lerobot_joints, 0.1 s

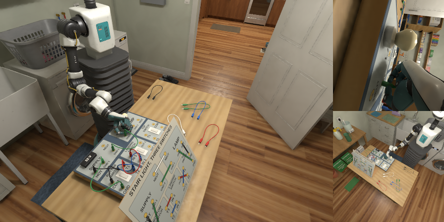R joints 2 14 102 28 -40 -83, 547 -302 55, 74 -41 -53, 49 87 1, 1, tips 16 36 106, 18 57 108, 6 45 63, -10 43 56, -22 41 51. Torso joints 446. Base. Camera 1116 -679 830, -45 58 -67, 77 63 3
{"j1.pos": 2.1, "j2.pos": 14.4, "j3.pos": 102.5, "j4.pos": 27.9, "j5.pos": -40.0, "j6.pos": -82.8, "grip.pos": 1, "thumb_x.pos": 15.7, "thumb_y.pos": 35.7, "thumb_z.pos": 106.3, "index_x.pos": 18.3, "index_y.pos": 57.5, "index_z.pos": 108.0, "middle_x.pos": 6.5, "middle_y.pos": 45.4, "middle_z.pos": 62.5, "ring_x.pos": -10.0, "ring_y.pos": 42.6, "ring_z.pos": 56.0, "little_x.pos": -21.7, "little_y.pos": 41.3, "little_z.pos": 50.7, "t1.pos": 445.5, "forward.pos": 0.0, "left.pos": 0.0, "turn_left.pos": 0.0}

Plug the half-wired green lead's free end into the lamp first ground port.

{"j1.pos": 2.0, "j2.pos": 14.4, "j3.pos": 103.3, "j4.pos": 27.4, "j5.pos": -41.3, "j6.pos": -81.9, "grip.pos": 0, "thumb_x.pos": 21.6, "thumb_y.pos": 54.7, "thumb_z.pos": 96.2, "index_x.pos": 23.1, "index_y.pos": 38.1, "index_z.pos": 93.2, "middle_x.pos": 6.5, "middle_y.pos": 44.6, "middle_z.pos": 63.1, "ring_x.pos": -10.5, "ring_y.pos": 42.1, "ring_z.pos": 56.6, "little_x.pos": -21.3, "little_y.pos": 41.3, "little_z.pos": 50.7, "t1.pos": 445.3, "forward.pos": 0.1, "left.pos": -0.2, "turn_left.pos": 0.0}
